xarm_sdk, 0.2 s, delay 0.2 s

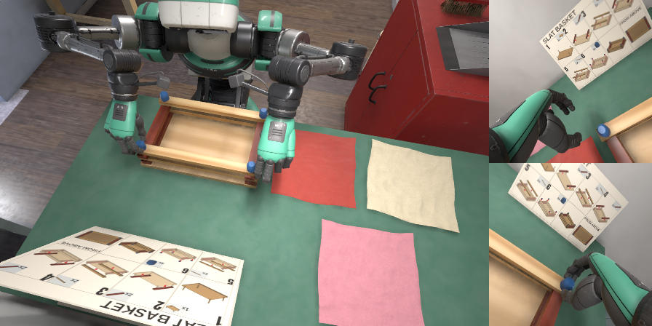R 593 -129 904, -2 -1 -100, 99 -11 -2, 19, tips 16 29 124, 24 63 126, 6 64 125, -10 42 59, -21 40 53. L 657 222 970, 1 0 -100, -100 9 -1, 44, tips 15 -18 124, 24 -76 125, 6 -76 125, -10 -41 66, -22 -39 60. Base. Camera 952 198 1511, -48 -4 -88, -10 99 1
right.set_servo_cartesian([593.4, -129.4, 904.2, -179.1, 0.5, 83.5])
right.set_gripper_position(172)
right.move_thumb(15.5, 29.2, 124.2)
right.move_index(24.0, 63.2, 125.7)
right.move_middle(6.3, 64.1, 125.0)
right.move_ring(-9.6, 41.6, 59.0)
right.move_little(-21.3, 40.1, 53.4)
left.set_servo_cartesian([657.4, 221.9, 970.1, -179.7, 0.1, -95.2])
left.set_gripper_position(387)
left.move_thumb(14.5, -17.6, 124.1)
left.move_index(23.9, -76.1, 125.4)
left.move_middle(6.3, -76.5, 125.3)
left.move_ring(-10.0, -40.5, 66.0)
left.move_little(-21.6, -38.6, 59.9)
base.move(0.0, 0.0, 0.0)

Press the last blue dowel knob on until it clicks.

right.set_servo_cartesian([592.9, -129.9, 910.0, -179.2, 0.4, 83.5])
right.set_gripper_position(44)
right.move_thumb(15.5, 34.4, 122.4)
right.move_index(23.2, 59.1, 124.7)
right.move_middle(6.4, 62.3, 124.1)
right.move_ring(-9.6, 41.7, 58.8)
right.move_little(-21.0, 40.2, 53.3)
left.set_servo_cartesian([656.9, 221.7, 970.6, -179.6, 0.1, -95.2])
left.set_gripper_position(388)
left.move_thumb(14.6, -17.5, 124.1)
left.move_index(23.9, -76.2, 125.4)
left.move_middle(6.3, -76.3, 125.2)
left.move_ring(-10.1, -40.3, 65.5)
left.move_little(-21.4, -38.6, 60.0)
